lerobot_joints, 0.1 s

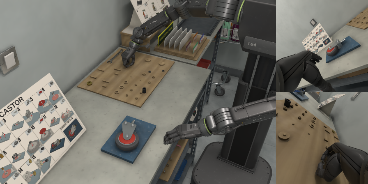R joints 115 128 -144 60 -39 35 100, 104 -705 10, 0 0 -100, 95 -30 0, 3, tips 15 27 90, 15 49 92, 6 37 56, -9 35 50, -18 34 45. L joints 73 0 -101 54 104 -19 -26, 588 -168 117, 12 -26 -96, -41 87 -29, 81, tips 13 10 103, 18 -89 104, 3 -90 105, -11 -90 102, -24 -88 86. Torso joints 843. Base. Camera 1316 100 938, -68 -41 -61, -52 85 0
{"right_j1.pos": 114.9, "right_j2.pos": 127.8, "right_j3.pos": -143.7, "right_j4.pos": 59.5, "right_j5.pos": -39.1, "right_j6.pos": 35.2, "right_j7.pos": 100.2, "right_grip.pos": 4, "right_thumb_x.pos": 14.9, "right_thumb_y.pos": 27.2, "right_thumb_z.pos": 90.3, "right_index_x.pos": 15.3, "right_index_y.pos": 49.2, "right_index_z.pos": 91.9, "right_middle_x.pos": 5.6, "right_middle_y.pos": 36.7, "right_middle_z.pos": 55.9, "right_ring_x.pos": -8.6, "right_ring_y.pos": 35.0, "right_ring_z.pos": 49.9, "right_little_x.pos": -17.8, "right_little_y.pos": 33.9, "right_little_z.pos": 45.3, "left_j1.pos": 72.6, "left_j2.pos": 0.3, "left_j3.pos": -100.8, "left_j4.pos": 53.7, "left_j5.pos": 103.8, "left_j6.pos": -18.6, "left_j7.pos": -25.9, "left_grip.pos": 100, "left_thumb_x.pos": 12.6, "left_thumb_y.pos": 10.4, "left_thumb_z.pos": 103.3, "left_index_x.pos": 17.7, "left_index_y.pos": -89.1, "left_index_z.pos": 104.2, "left_middle_x.pos": 3.3, "left_middle_y.pos": -89.6, "left_middle_z.pos": 105.2, "left_ring_x.pos": -10.5, "left_ring_y.pos": -90.1, "left_ring_z.pos": 102.1, "left_little_x.pos": -23.7, "left_little_y.pos": -87.9, "left_little_z.pos": 85.7, "t1.pos": 843.2, "forward.pos": 0.0, "left.pos": 0.0, "turn_left.pos": 0.0}

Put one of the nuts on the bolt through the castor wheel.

{"right_j1.pos": 114.1, "right_j2.pos": 128.2, "right_j3.pos": -142.2, "right_j4.pos": 60.5, "right_j5.pos": -40.6, "right_j6.pos": 35.4, "right_j7.pos": 101.5, "right_grip.pos": 1, "right_thumb_x.pos": 14.9, "right_thumb_y.pos": 28.3, "right_thumb_z.pos": 90.0, "right_index_x.pos": 15.6, "right_index_y.pos": 47.9, "right_index_z.pos": 91.3, "right_middle_x.pos": 5.6, "right_middle_y.pos": 36.3, "right_middle_z.pos": 58.2, "right_ring_x.pos": -8.7, "right_ring_y.pos": 34.0, "right_ring_z.pos": 51.9, "right_little_x.pos": -17.8, "right_little_y.pos": 33.9, "right_little_z.pos": 47.3, "left_j1.pos": 72.5, "left_j2.pos": 0.3, "left_j3.pos": -100.7, "left_j4.pos": 53.7, "left_j5.pos": 103.8, "left_j6.pos": -18.7, "left_j7.pos": -25.9, "left_grip.pos": 100, "left_thumb_x.pos": 12.6, "left_thumb_y.pos": 10.4, "left_thumb_z.pos": 103.3, "left_index_x.pos": 17.7, "left_index_y.pos": -89.1, "left_index_z.pos": 104.2, "left_middle_x.pos": 3.3, "left_middle_y.pos": -89.6, "left_middle_z.pos": 105.2, "left_ring_x.pos": -10.5, "left_ring_y.pos": -90.1, "left_ring_z.pos": 102.1, "left_little_x.pos": -23.7, "left_little_y.pos": -87.9, "left_little_z.pos": 85.7, "t1.pos": 843.1, "forward.pos": 0.1, "left.pos": 0.0, "turn_left.pos": 0.0}
